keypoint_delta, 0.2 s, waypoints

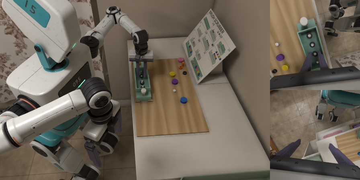R -104 642 349, 0 100 0, 42 0 91, 128. L 18 855 915, 1 100 0, -100 1 8, 25. Base. Camera 926, -2 73 68, 100 2 0

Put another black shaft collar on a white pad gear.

R500500500 L501505500522500498473501502 B500500500
